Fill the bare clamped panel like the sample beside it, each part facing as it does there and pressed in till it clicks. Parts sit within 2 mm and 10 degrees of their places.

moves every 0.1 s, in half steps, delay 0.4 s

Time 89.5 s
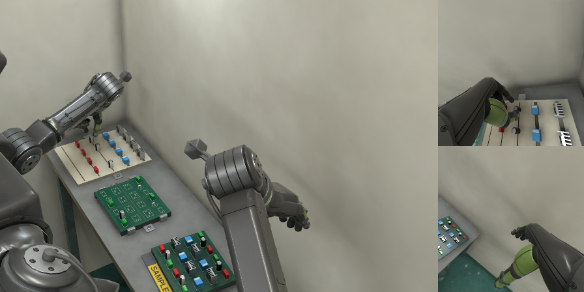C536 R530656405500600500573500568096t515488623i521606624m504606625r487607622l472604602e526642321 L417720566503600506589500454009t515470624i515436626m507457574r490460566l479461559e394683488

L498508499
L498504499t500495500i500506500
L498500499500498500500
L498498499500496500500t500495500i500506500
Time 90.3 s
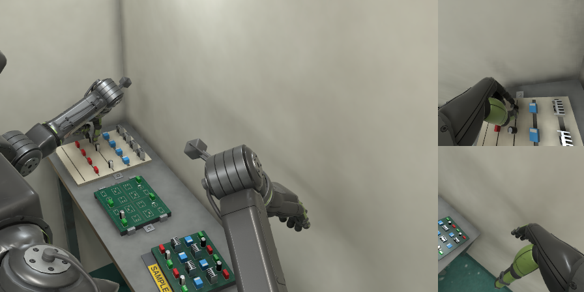C536 R530656405500600500573500568096t515488623i521606624m504606625r487607622l472604602e526642321 L417725565504600506589500455003t515466625i515440626m507457574r490460566l479461560e394685487

Lm500500497r500500497l501500497
Lt502482494i503516494m500500497r500500497
Lm500500497r500500497l501500497
Li503517494m500500497r500500497
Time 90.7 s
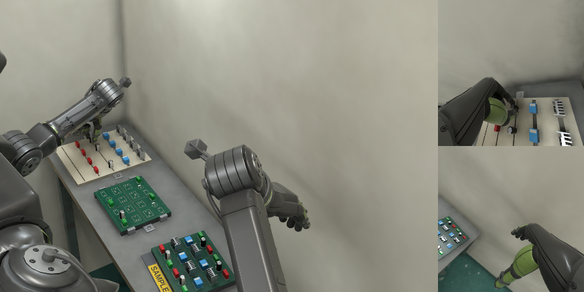C536 R530656405500600500573500568096t515488623i521606624m504606625r487607622l472604602e526642321 L417725565504600506589500455001t515466624i516443625m507456572r490460564l479461558e395684487

hold
L498492499t501484495m500500497r500499497l500500498
L499484497
L500468496500504500500m500500497l500499498
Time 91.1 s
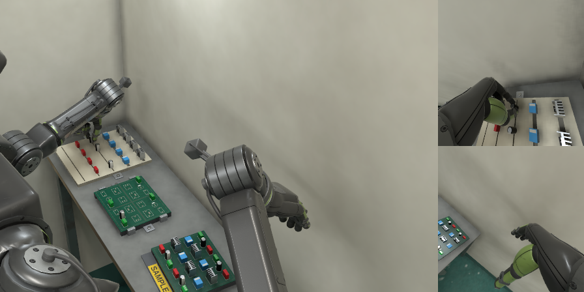C536 R530656405500600500573500568096t515488623i521606624m504606625r487607622l472604602e526642321 L417725565504600506589500455000t515464624i516442626m507456569r491460561l480461555e395684487

L502454492500512500500
L512456482500532500500t502483494m500499498r499499499l500499499
L523468469500552500500e455524487
L534484457500572500500e439530479
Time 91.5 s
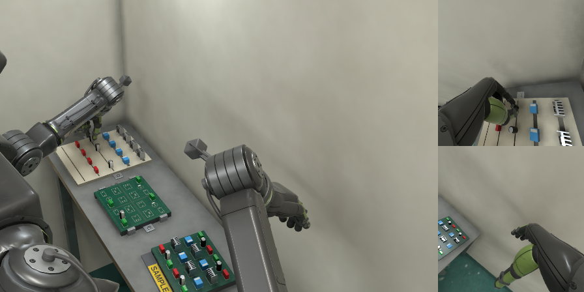C536 R530656405500600500573500568096t515488623i521606624m504606625r487607622l472604602e526642321 L417723565504600506589500455000t515464624i516442626m507456566r491460558l479461553e395684487

L539492453501586498500r500499499l500499499
L541498449499592497500
L543500448498592499500
L543498448500592500500
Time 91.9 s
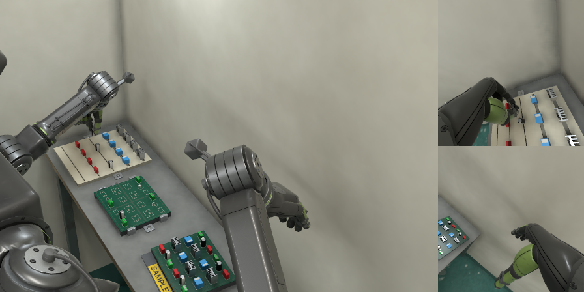C536 R530656405500600500573500568096t515488623i521606624m504606625r487607622l472604602e526642321 L421715561505600505572500431001t515464624i516442626m507455563r490459557l479459552e389687486

L543498448501594498500e436492500
L543498448499594497500
L543498448499594497500
L544498451499594497500
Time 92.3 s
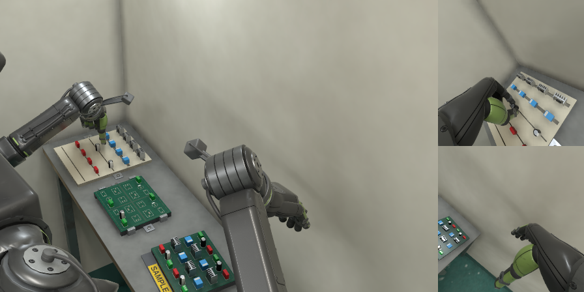C536 R530656405500600500573500568096t515488623i521606624m504606625r487607622l472604602e526642321 L431714549506600500512500401001t515464624i516442626m507455563r490458556l478459551e374692481

L544498451499592497500
L544498451499592497500
L544498451500592500500
L545496449500594500500
